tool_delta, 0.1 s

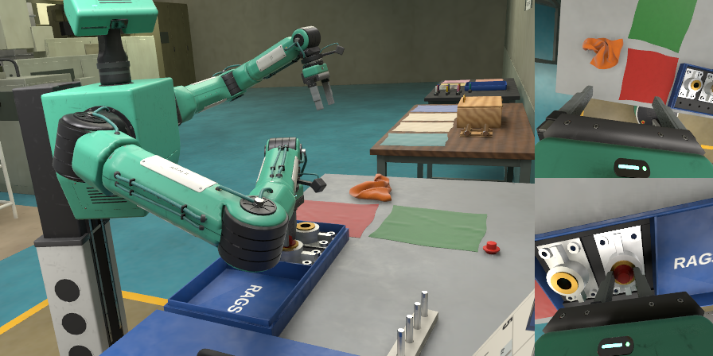R 17 451 1055, -1 100 -1, -43 -1 -90, 36. L 170 196 1516, 23 97 -10, -40 0 -92, 110. Base. Camera 526, -2 27 96, 100 7 0

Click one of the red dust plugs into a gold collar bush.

R500500498500500500504 L500500500 B500500500
